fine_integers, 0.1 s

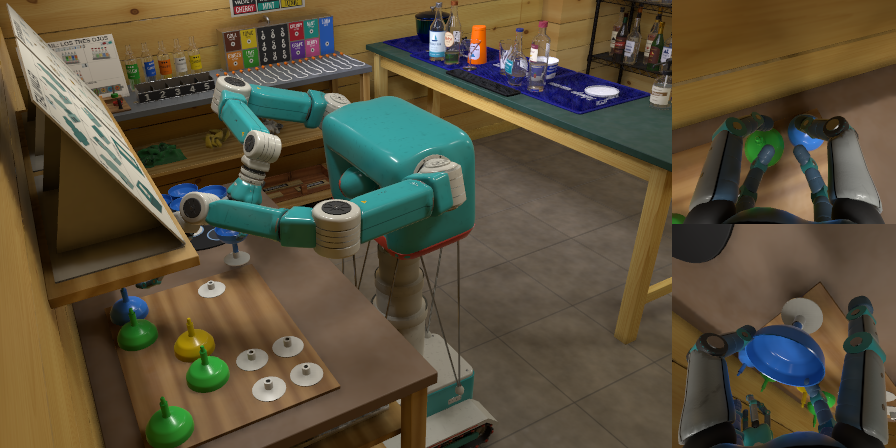R 476 7 135, 46 2 -89, -4 100 0, 76, tips 0 -47 123, 85 0 117, 0 43 123, -85 0 117. L 727 106 148, 72 -24 -65, 21 -82 54, 36, tips 0 25 123, 25 0 123, 0 -24 123, -24 0 123. Base. Camera 796 1289 871, -37 -79 -49, -89 45 -5
47646,679,13529,-560,26574,148,7639,0,-4714,12317,8488,0,11735,0,4265,12311,-8533,0,11659,72701,10604,14763,24457,5715,9878,3581,0,2475,12302,2456,0,12283,0,-2446,12318,-2437,0,12287,0,0,0

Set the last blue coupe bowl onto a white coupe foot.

47160,-4943,13780,3262,26413,-797,6122,0,-3687,12235,8088,0,11935,0,2764,12011,-7933,0,11959,72717,10596,14733,24461,5719,9877,3630,0,2508,12273,2464,0,12279,0,-2484,12280,-2444,0,12283,16,2,-2
